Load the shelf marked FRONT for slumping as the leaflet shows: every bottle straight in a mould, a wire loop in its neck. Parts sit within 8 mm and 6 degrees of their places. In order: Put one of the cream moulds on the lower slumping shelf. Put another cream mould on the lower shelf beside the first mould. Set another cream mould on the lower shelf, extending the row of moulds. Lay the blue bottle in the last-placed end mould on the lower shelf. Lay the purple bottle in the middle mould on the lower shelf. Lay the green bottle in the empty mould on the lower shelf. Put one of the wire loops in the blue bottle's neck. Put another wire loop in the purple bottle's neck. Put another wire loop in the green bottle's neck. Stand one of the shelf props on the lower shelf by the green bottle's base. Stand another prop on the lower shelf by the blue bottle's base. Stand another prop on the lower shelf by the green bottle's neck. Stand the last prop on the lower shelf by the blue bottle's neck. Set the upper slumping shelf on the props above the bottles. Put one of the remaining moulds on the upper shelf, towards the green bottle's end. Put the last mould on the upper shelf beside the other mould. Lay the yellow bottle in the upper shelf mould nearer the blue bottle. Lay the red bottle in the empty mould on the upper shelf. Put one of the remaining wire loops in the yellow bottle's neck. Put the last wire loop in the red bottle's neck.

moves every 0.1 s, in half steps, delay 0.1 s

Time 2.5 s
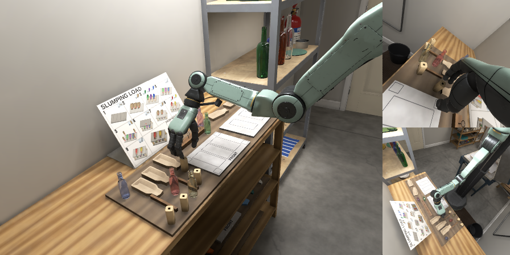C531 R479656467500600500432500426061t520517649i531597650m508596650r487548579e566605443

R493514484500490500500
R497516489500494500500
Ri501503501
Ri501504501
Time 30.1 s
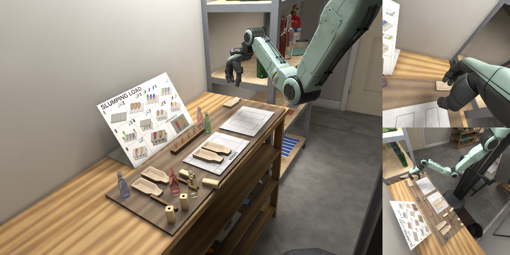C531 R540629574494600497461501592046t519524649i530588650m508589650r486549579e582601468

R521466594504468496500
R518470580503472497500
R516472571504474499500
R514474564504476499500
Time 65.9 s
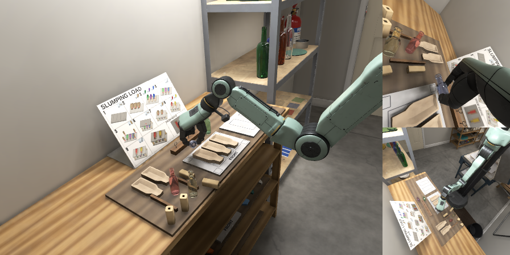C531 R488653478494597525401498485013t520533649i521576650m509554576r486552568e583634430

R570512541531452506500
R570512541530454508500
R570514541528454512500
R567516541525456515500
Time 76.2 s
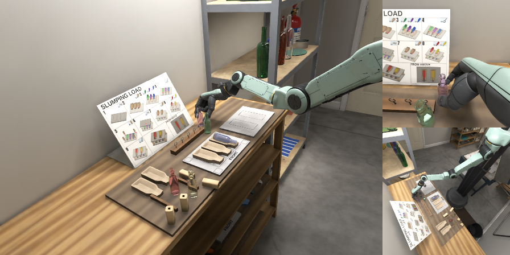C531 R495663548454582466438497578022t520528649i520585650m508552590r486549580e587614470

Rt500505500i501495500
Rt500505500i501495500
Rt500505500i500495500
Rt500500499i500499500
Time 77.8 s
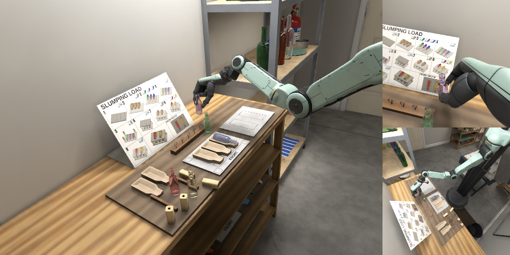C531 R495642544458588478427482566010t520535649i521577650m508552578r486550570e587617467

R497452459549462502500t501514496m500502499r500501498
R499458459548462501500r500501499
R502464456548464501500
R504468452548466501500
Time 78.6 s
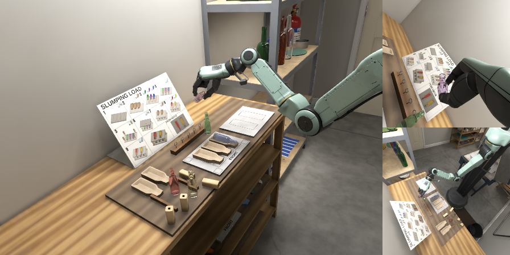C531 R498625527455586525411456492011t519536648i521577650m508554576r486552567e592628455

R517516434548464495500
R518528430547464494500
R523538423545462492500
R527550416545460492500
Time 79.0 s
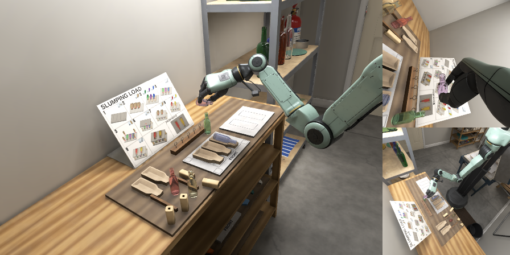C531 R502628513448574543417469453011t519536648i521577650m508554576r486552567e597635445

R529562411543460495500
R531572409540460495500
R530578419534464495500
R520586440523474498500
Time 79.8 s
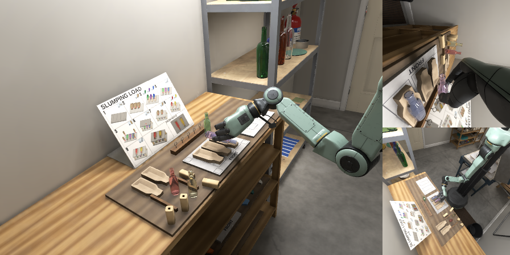C531 R512656488432556547443500418011t519536648i521577650m508554576r486552567e614646421

R499518496
R497512497
R497508497
R497506497
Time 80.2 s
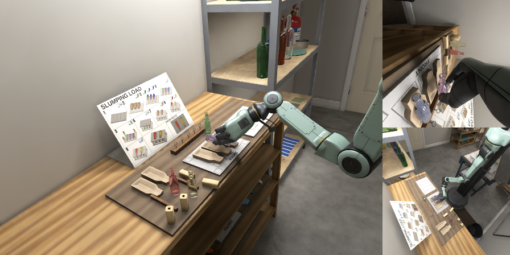C531 R512659487432556547443500418011t519536648i521577650m508554576r486552567e615646419

R499504499
hold
hold
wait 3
R497504497
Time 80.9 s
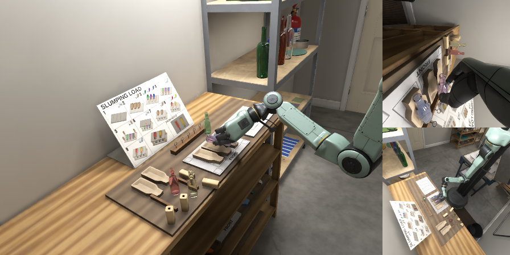C531 R512660487432557547443500418011t519536648i521577650m508554576r486552567e615646419

hold
hold
hold
R494516500501502501500
R493528501503506503500
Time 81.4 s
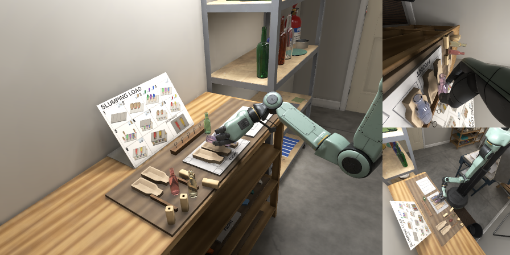C531 R512660487432557547443500418011t519536648i521577650m508554576r486552567e615646419

R494530500
R496524499
R499518499
R499512499
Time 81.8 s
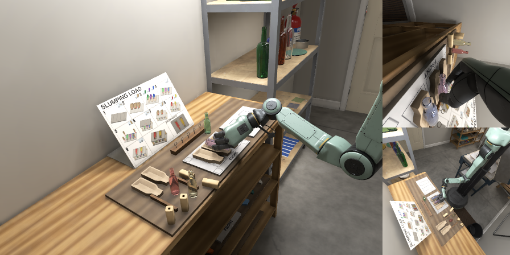C531 R511665488433555549441500419011t519536648i521577650m508554576r486552567e616646418

hold
hold
Rt502514497i502486496
hold
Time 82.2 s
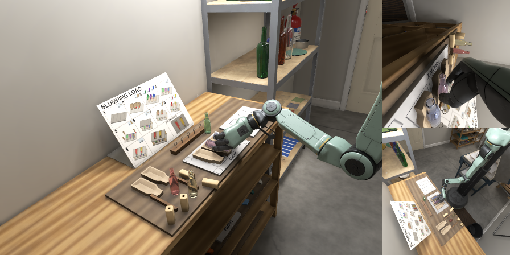C531 R511666488433555549441500419011t519536648i521577650m508554576r486552567e617646417

Rt502510497i502489497
Rt500504499i500496499
Rt499500500i500501500
Rt499500500
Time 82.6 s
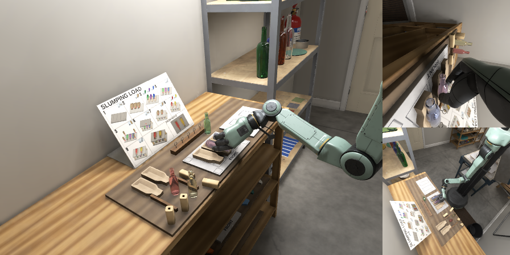C531 R511666488433555549441500419012t520535649i520578650m508554576r486552567e617646417

Rt500499500i500501500
Ri500501500
Rt500497500i499503500
Rt500495500i499505500m500499504r500499503
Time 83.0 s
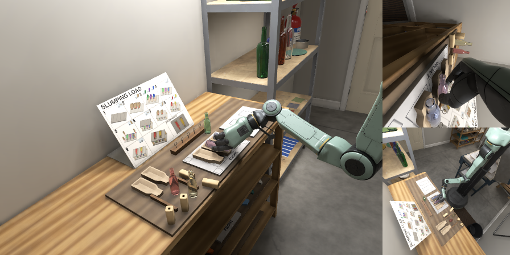C531 R511666488433555549441500419014t519533649i520580650m508554576r486552567e617646417

Rm500500507r500499506
Rm500500507r500499506
Rm500501505r500499507
Rm500500503r500499506
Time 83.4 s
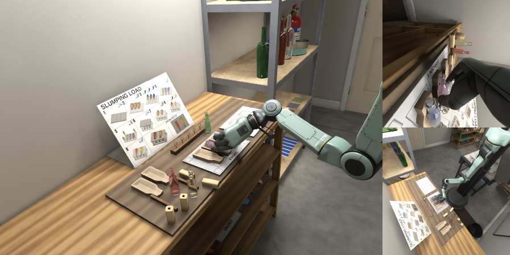C531 R511666488433555549441500419021t519529649i520585650m508554583r486550573e617646417

Rm500500503r500498505
Rr500499503
Rm499500503
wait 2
R499484499t500497500i500502500m500499502
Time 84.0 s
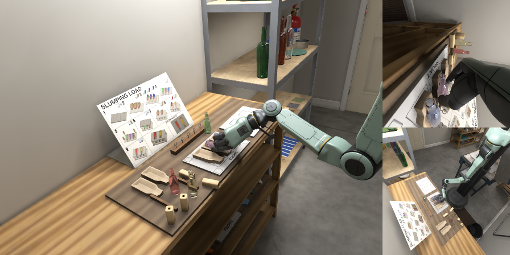C531 R511666488433555549441500419021t519529649i520585650m508553587r486548580e617646417

R497462500499504499500t500495500i500504500
R496438507495512491500
R495426515488522484500
R495434524479534481500
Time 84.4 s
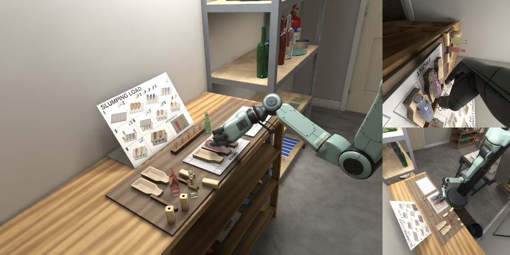C531 R511658489436558551438500422026t519525649i520588650m508552589r486548580e615646419

R495450530474540478500
R494462534469542477500
R494470537466546480500
R496478540464548482500
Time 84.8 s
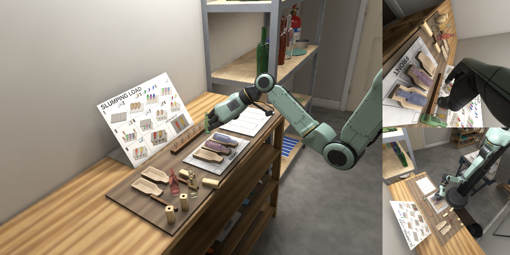C531 R512646496462576553418499443028t519524649i520589650m508552589r486548580e605643428

R496482540462546484500
R498486538462546489500
R499490540462546492500
R501492541460546496500
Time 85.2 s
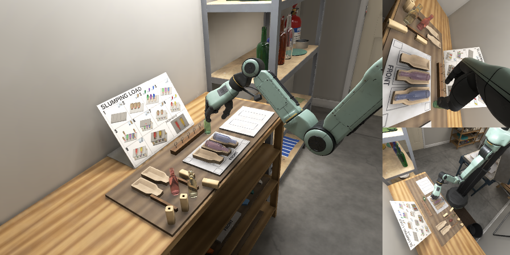C531 R512642505490592537403498476028t519524649i520589650m508552589r486548580e594636440

R502492542460548499500
R503496544462546503500
R505498543463546508500
R506500541463548511500
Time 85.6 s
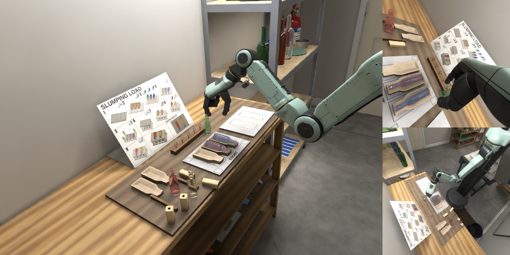C531 R513641513500600508401498513028t519524649i520589650m508552589r486548580e589629450

R506500541464546515500
R509502541466546519500
R511506540467546521500
R511510537470548523500
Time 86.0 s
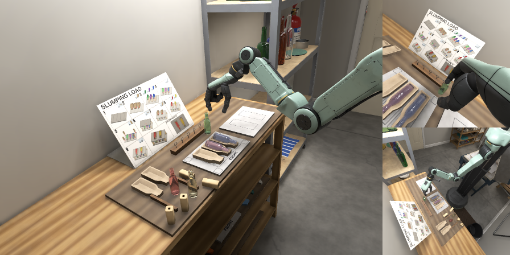C531 R514640522487597481412498548028t519524649i520589650m508552589r486548580e591627456

R511510537471548528500
R511514534474546531500
R511520531478544529500
R509526527482540528500
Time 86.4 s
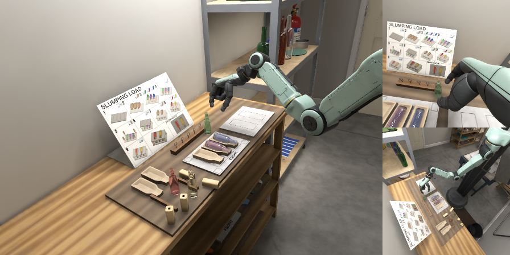C531 R516642531459585468436498577028t519524649i520589650m508552589r486549580e598630455

R507530521487534524500
R504530513491524517500
R501528507496514510500
R500522503500508506500
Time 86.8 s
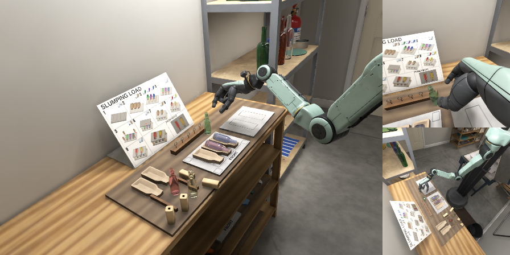C531 R517647536437572472457498590028t519524649i520589650m508552589r486548580e604635450

R499516499
hold
hold
R487514493t501501500i500498500
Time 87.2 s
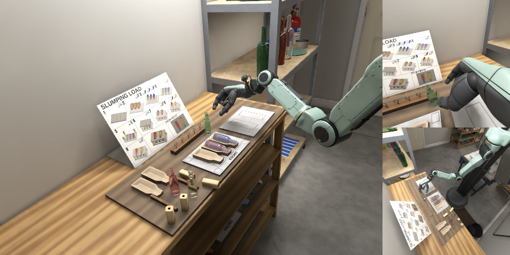C531 R517650537434571474461498592028t519524649i520589650m508552589r486548580e605636448

R478526488
R469536485499500499500
R462540484t500501500
R462540484
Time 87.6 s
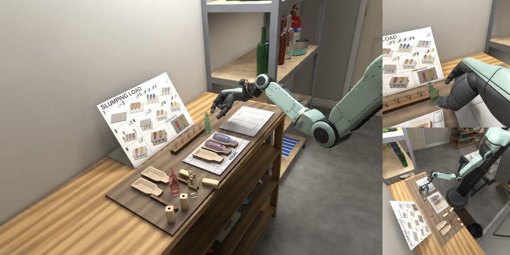C531 R513655535435571473461498592026t520525649i520587650m508552589r486548580e604636447

R468536484
R478528488
R483518491
R489512494
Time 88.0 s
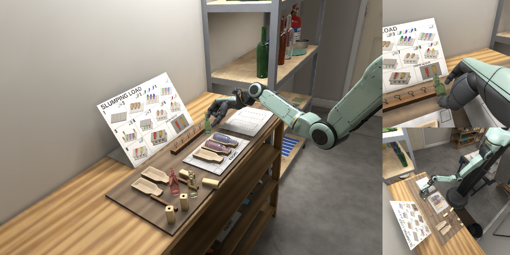C531 R506662532435571473461498592025t520525649i520587650m508552589r486548580e602636445

R493508496
hold
R497502497
hold
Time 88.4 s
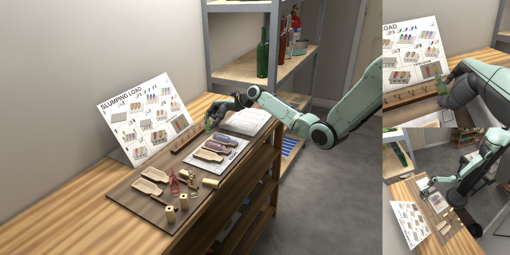C531 R505664532435571473461498592025t520525649i520587650m508552589r486548580e601636445

hold
Rt500503500i500496500
Rt500505500i500494500
Ri500494500
Rt500505500i501494500
Rt500504500i501494500
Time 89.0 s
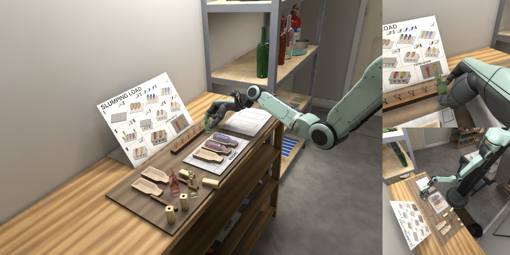C531 R505664532435571473461498592018t520530649i520582650m508552589r486548580e601636445

Rt500504500i501494500
Rt500501500i500496500
Rt500505499i500494498m500500499r500500499
Rt500511497i501490496m500500496r500500497
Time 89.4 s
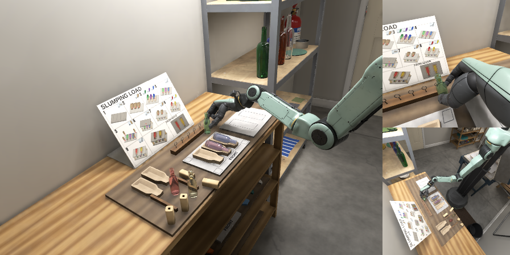C531 R505664532435571473461498592014t520531649i521578651m508552589r486548580e601636445

Rt501515496i502486496r500500496
Rm500500496
Rm500500496r500500497
R499492499m500500496r500500497
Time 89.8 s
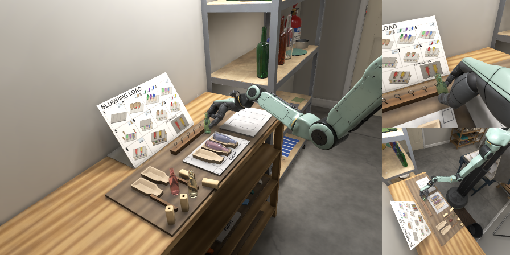C531 R505664532435571473461498592012t520533648i521577650m508552585r486549576e601636445

R499474496m500500496r500500497
R496458490503490494500m500500496r500501497
R493450476509474483500m500500496r500501497
R489454466515462475500
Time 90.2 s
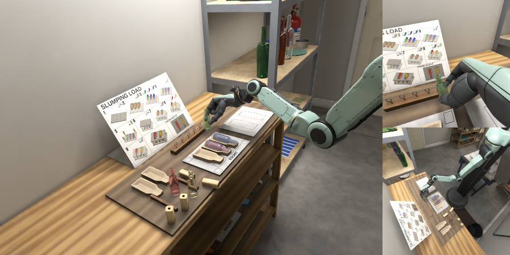C531 R505657530439573471456498590012t520533649i521577650m508553580r486549572e600635446

R487468457516454471500m500501497r500501497
R487478454522450471500
R488482453526450472500
R488486450526450475500r500502498
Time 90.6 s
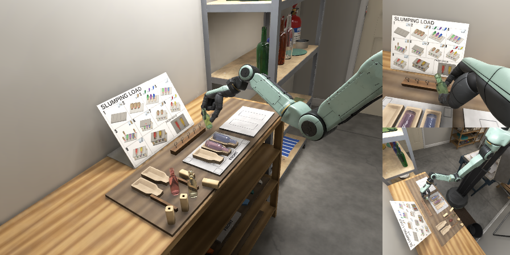C531 R504651521467589468427497569013t520533649i521577650m508554576r486550569e594631451

R490492449529450478500
R488494447530450482500
R490496446531452484500
R491498447534452487500
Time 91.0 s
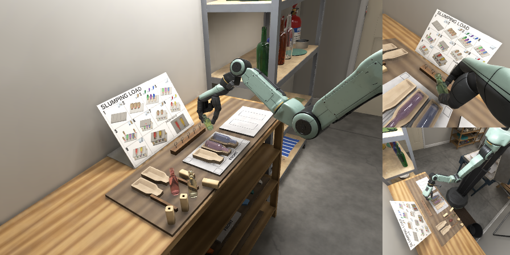C531 R503649511491598482407498536013t520533648i521577650m508554576r486552567e588628451

R494500448534450489500
R494500448533450494500
R495502446534452498500
R497506448537452501500
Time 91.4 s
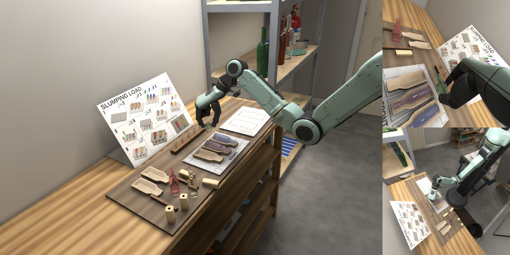C531 R502648500498600508400498498013t520533648i521577650m508554576r486552567e586630445

R498506446535452505500
R498508446532452508500
R500510448532452511500
R501514449532452513500
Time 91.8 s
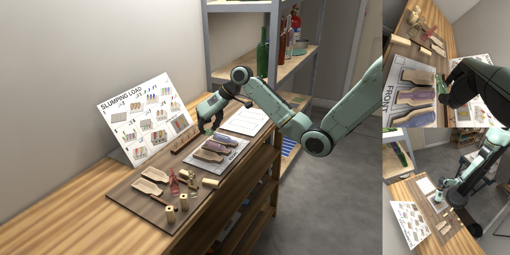C531 R502649490485593533408499461013t520533648i521577650m508554576r486552567e590636436

R501518452531452518500
R502522453528452520500
R502524459525456520500
R501528466519464517500
